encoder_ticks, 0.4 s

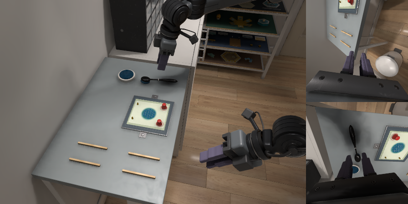R joints -42 1 9 130 -21 -77 33, 232 -283 99, 18 -5 -98, 30 95 0, 28. L joints -28 46 -48 121 21 -27 107, 259 135 90, 62 -36 -69, -60 35 -72, 20. Torso joints 678. Base. Camera 498 385 641, -23 -65 -72, -94 33 0
1576,2065,2146,3523,1814,1173,2422,28,1733,2571,1507,3425,2288,1736,3263,20,678,0,0,2048

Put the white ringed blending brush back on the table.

1570,2058,2147,3537,1812,1163,2420,28,1733,2571,1507,3425,2288,1736,3263,20,678,0,0,2048
